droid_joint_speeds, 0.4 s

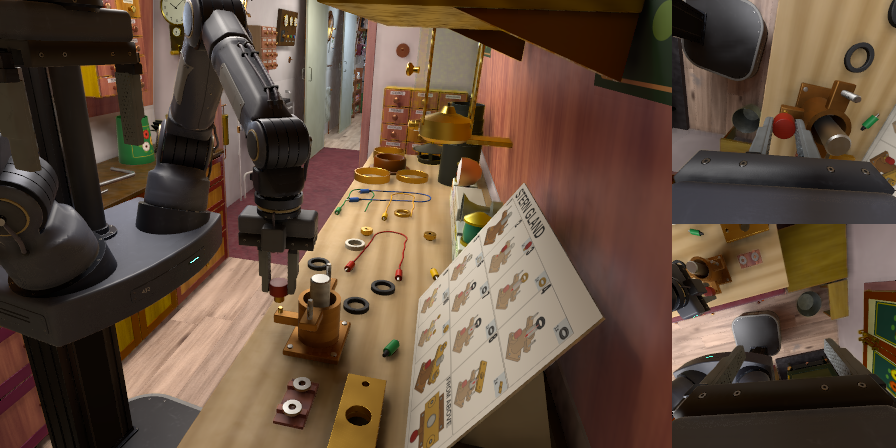R joints -37 0 -34 83 -20 98 1, 371 -315 349, 0 0 -100, 0 -100 0, 110. L joints -47 53 -16 79 -4 61 144, 458 -85 95, -1 1 -100, 96 27 0, 29. Torso joints 543. Base. Camera 750 -629 453, -32 87 -38, 93 36 4

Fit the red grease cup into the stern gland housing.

[0.00, 0.00, 0.00, 0.00, 0.00, 0.00, 0.00, 0.00, 0.01, 0.01, 0.00, 0.00, 0.00, -0.01, 0.00, 0.80, 0.000, 0.000, 0.000, 0.000]
